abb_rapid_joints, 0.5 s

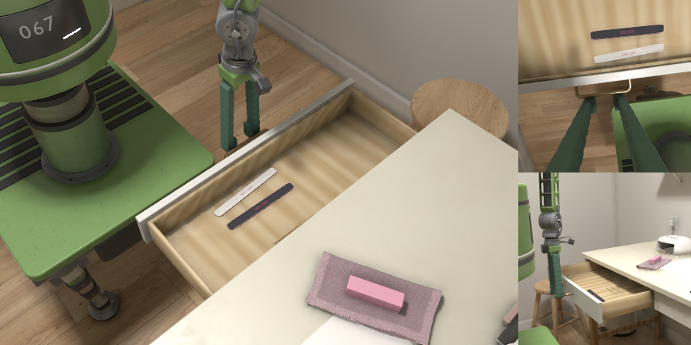R joints -43 76 111 -1 -7 44, 361 276 34, -1 -1 -100, 1 -100 1, 44. Torso joints 110. Camera 945 -190 856, -46 41 -79, 66 75 1
MoveAbsJ [-43.3,76.4,110.9,-1.1,-6.7,44.0], vmax, fine, tool0;
g_MoveTo 43.7;
Set_torso [110.3];

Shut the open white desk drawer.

MoveAbsJ [-34.5,77.1,97.7,0.7,5.0,33.9], vmax, fine, tool0;
g_MoveTo 43.8;
